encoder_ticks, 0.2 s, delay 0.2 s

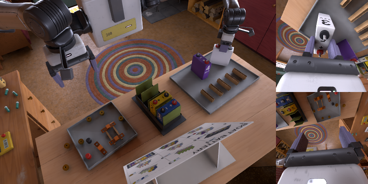R joints 142 39 -124 81 -53 99 -148, 526 -303 425, 0 0 -100, 0 -100 0, 94. L joints 117 73 -123 109 -85 81 70, 453 438 120, 0 0 -100, 61 -79 0, 40. Torso joints 480. Base. Camera 954 -295 799, -57 23 -79, 48 87 -10
3661,2496,634,2965,1441,3179,367,94,3379,2882,646,3285,1080,2968,2850,40,480,0,0,2048

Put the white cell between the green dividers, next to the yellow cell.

3660,2495,634,2964,1441,3178,367,94,3387,2884,653,3286,1086,2980,2849,30,480,0,0,2048
